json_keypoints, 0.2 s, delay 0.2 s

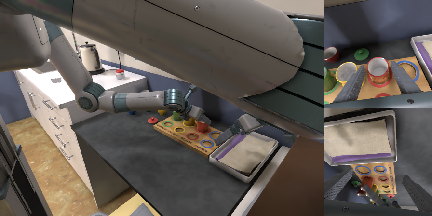R 650 -181 913, 0 60 -80, -100 0 0, 128. L 675 42 863, 72 24 -66, 31 -95 0, 66. Base. Camera 187 -599 1331, 36 82 -45, 91 -42 -4
{"right": {"points": [649.9, -253.2, 1008.7, 723.8, -180.9, 912.9, 576.2, -181.4, 912.5]}, "left": {"points": [589.4, 14.0, 941.5, 688.9, 1.3, 862.8, 662.0, 83.1, 862.7]}, "base": [0.0, 0.0, 0.000]}

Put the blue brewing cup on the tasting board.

{"right": {"points": [649.8, -253.2, 1008.6, 723.7, -181.0, 912.9, 576.2, -181.5, 912.4]}, "left": {"points": [547.5, 24.3, 965.8, 647.2, 14.5, 886.9, 618.1, 95.4, 887.0]}, "base": [-0.1, 0.0, -0.001]}
